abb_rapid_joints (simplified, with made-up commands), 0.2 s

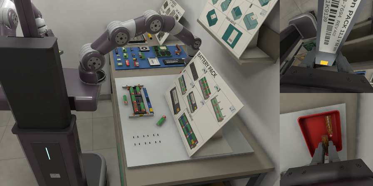R joints 71 52 12 61 -2 44 102, 235 -730 61, 3 -19 -98, 14 -97 20, 17. L joints 2 31 24 81 22 56 -132, 472 132 87, -15 -31 -94, 90 -43 0, 59. Torso joints 686. Base. Camera -861 -362 781, 79 -4 -61, -3 -100 4
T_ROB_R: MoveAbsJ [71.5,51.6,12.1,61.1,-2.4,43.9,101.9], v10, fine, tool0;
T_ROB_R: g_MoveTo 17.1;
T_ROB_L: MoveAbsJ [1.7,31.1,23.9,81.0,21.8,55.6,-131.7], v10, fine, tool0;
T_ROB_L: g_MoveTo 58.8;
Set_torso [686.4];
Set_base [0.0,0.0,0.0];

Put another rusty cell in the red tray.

T_ROB_R: MoveAbsJ [71.2,53.1,12.9,60.8,-2.5,41.8,102.4], v100, fine, tool0;
T_ROB_R: g_MoveTo 12.1;
T_ROB_L: g_MoveTo 48.8;
Set_base [0.1,0.0,0.0];
